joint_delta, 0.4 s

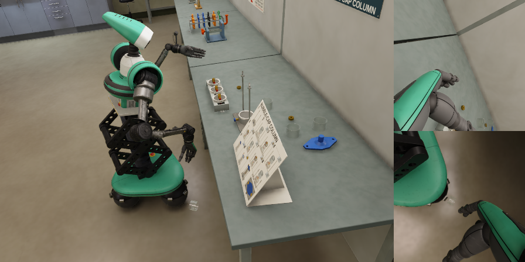R joints -29 39 2 116 33 -76 -18, 175 -344 518, -60 -32 -73, 59 44 -68, 96, tips 15 -9 124, 24 103 125, 6 103 126, -10 40 66, -21 39 59. L joints 29 18 3 124 58 -66 90, 566 115 999, 25 -97 4, -89 -21 41, 96, tips 15 12 123, 21 -106 124, 4 -106 125, -13 -107 122, -28 -104 102. Torso joints 150. Base. Camera -266 -1688 1740, 31 75 -58, 89 -45 -11

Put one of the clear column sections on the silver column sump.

R615428354311386668452500t500501500i500499500m500499500r500500500l500500500 L500500500500501500500500 B500500500
